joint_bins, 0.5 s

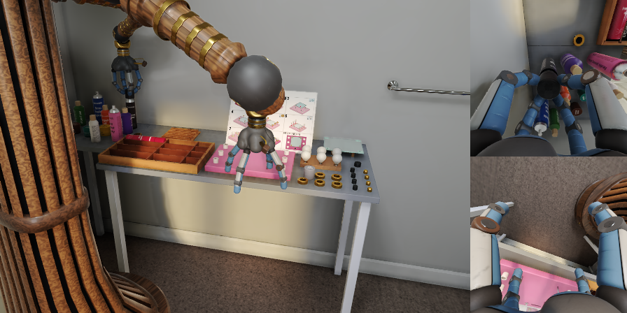R joints 99 67 -122 120 53 -77 -57, 410 -458 96, 0 0 -100, 0 100 0, 195, tips 0 -110 179, 109 0 179, 0 109 179, -109 0 179. L joints -19 84 110 86 -85 -70 -3, 693 474 201, 0 0 -100, -42 -91 0, 38, tips 0 36 178, 36 -1 178, 0 -21 178, -21 0 178. Torso joints 500. Base. Camera -559 -1001 653, 77 50 -40, 55 -84 2

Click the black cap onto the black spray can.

128 128 128 128 128 128 128 255 128 128 128 128 128 128 128 128 128 128 128 128 130 122 133 123 132 135 129 30 128 128 128 128 128 128 128 128 128 128 128 128 128 128 128 128
